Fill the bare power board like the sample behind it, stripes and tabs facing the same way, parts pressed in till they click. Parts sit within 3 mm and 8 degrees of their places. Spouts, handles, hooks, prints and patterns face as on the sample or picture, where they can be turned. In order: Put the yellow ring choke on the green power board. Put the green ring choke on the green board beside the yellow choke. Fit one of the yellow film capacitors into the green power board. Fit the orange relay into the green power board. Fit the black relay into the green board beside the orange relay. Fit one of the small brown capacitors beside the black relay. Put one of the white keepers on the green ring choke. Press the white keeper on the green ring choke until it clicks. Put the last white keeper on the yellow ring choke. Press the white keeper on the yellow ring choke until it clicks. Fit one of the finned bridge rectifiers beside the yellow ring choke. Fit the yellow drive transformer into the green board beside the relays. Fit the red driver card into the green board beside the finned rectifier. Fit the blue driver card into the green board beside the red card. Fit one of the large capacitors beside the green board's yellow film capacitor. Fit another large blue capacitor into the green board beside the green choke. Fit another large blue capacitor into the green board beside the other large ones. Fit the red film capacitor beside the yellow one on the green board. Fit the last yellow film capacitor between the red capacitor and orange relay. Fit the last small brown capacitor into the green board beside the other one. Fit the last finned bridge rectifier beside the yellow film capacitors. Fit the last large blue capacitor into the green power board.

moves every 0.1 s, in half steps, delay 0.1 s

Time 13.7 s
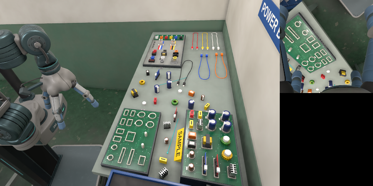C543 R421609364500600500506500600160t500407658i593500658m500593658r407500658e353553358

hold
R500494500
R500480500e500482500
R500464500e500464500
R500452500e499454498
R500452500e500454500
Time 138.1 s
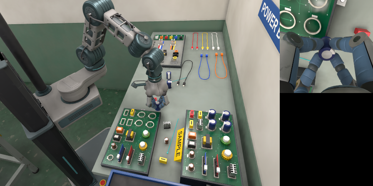C543 R500659402501600501565498576023t500480656i521500657m500522656r479500656e452552435

R441500489500430500500
R439500488501436502500
R444500489500444503500
R451502491498454501500
R464506494500468500500
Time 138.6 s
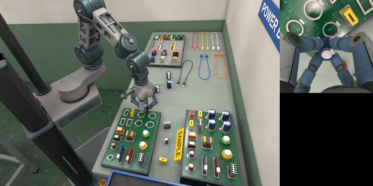C543 R484659399501600501509499600023t500480656i521500657m500522656r479500656e442548436

R473510496500480500500t500525485i460500469m500460469
R487506497498490501500
hold
R500500500
R500500500
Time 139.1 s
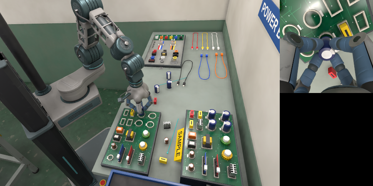C543 R480660399500600501500499600022t500480656i521500657m500522656r479500656e441548436

R500500500
R500504500502504499500
R500508500503508500500
R499510498501508502500
R500510500
R500510500
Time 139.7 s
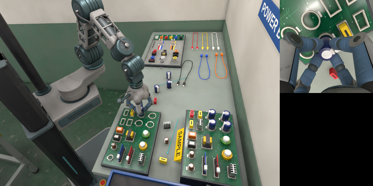C543 R480662399500600502504498600022t500480656i521500657m500522656r479500656e442548435

R500510500
R500512500t500524486
R500512500
R500514500
R500518500
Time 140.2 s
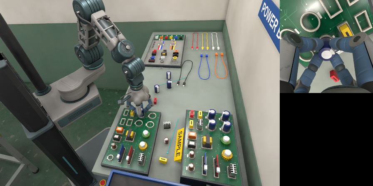C543 R480664398500600502504498600022t500480656i521500656m500521656r479500656e443549434

R501522502t500526483i460500470m500461471r539500471
R500524500500500500500
hold
hold
R500518500
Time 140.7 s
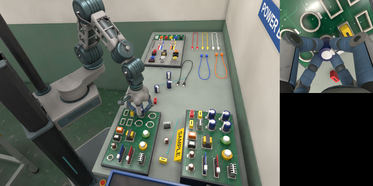C543 R480664398500600502504498600022t500480655i521500656m500522656r479500656e443549434

R500512500
R500508500
R500502500
hold
R500502500
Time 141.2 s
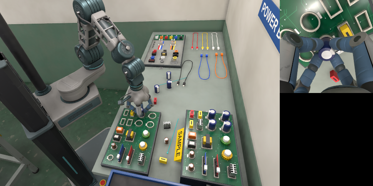C543 R480664398500600502504498600022t500480655i521500656m500522656r479500656e443549434

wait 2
R500500500t500514493i478500488m500478488r522500488
Rt500499500i499500500m500499500r499500500
R500498500t500498500i502500500m500502500r498500500
R500494500t500496500i504500500m500504500r496500500
R500478500
R504458505
R520444528t500498500i503500500m500502500r497500500
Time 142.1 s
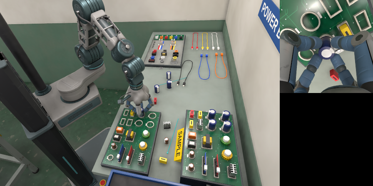C543 R480662398500600502504498600031t500476656i525500657m500526656r475500656e442548435

R542442554500498500500t500497502i504500501m500503501r497500501
R562462581t500496502r497500501
R573486598500496500500i503500501
R578500604500496500500t500498500r498500500
R579502606500496500500m500501500r498500500
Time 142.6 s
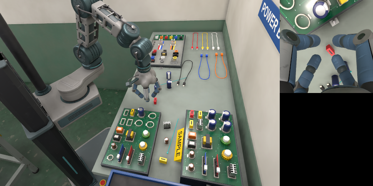C543 R492651414500600501503499600038t500472657i529500657m500528657r472500657e441546445

R578502607500496500500t500499500
R579500606
R575504601499496498500e542530535
R568510592
R554524575
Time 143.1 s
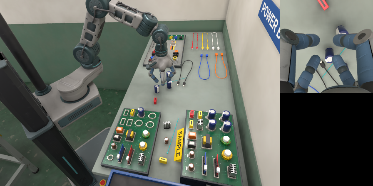C543 R513651442499600500499500600040t500470657i530500658m500529657r470500657e451552454

R540536552
R523540528
R509532511
R501518502
hold
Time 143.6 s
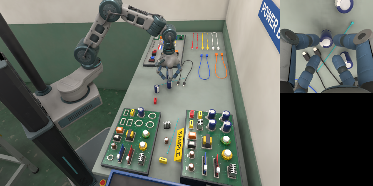C543 R523659455500600500499500600040t500470657i530500658m500529657r470500657e460558458

hold
R499500498
hold
hold
R500522500500512500500
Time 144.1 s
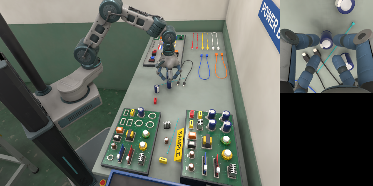C543 R523660455500600500499500600040t500470657i530500658m500529657r470500657e460558458

R500542497500524500500
R500546497500520500500
R500534500
R500518500
hold
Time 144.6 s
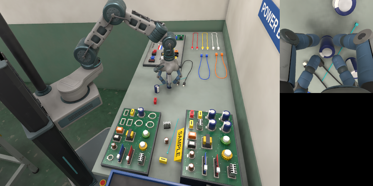C543 R523669454500600500511500599040t500470657i530500658m500529657r470500657e464562458

hold
hold
Rt500506500i494500500m500495500r505500500
Rt500512500i488500500m500489500r511500500
Rr511500500
Rt500505500i494500500m500496500r504500500
